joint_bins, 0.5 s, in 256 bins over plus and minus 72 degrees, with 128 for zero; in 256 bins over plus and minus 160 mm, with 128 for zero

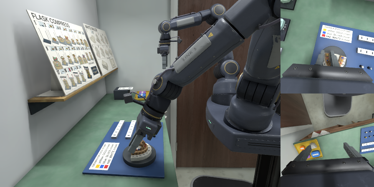R joints -9 10 5 96 -21 79 19, 410 -204 259, 0 0 -100, 0 100 0, 110. L joints 58 26 42 118 -88 26 -119, 468 375 65, 49 11 -87, 22 -97 0, 20. Torso joints 474. Camera 325 804 368, 24 -93 -27, -97 -23 -5

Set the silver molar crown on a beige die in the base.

128 128 128 128 128 128 128 255 114 121 131 136 128 141 152 39 128
